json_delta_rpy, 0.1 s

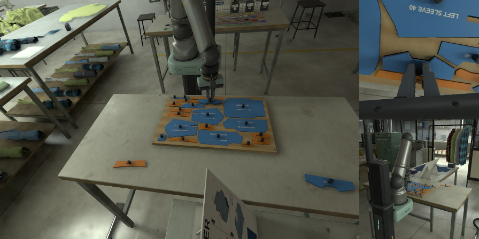R 400 175 40, 0 0 -100, 26 -97 0, 10. Base. Camera 1104 217 616, -68 -21 -71, -17 98 -12

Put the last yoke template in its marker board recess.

{"arm": {"position": {"x": 0.2, "y": 0.0, "z": -1.9}, "grip": 0.00}}
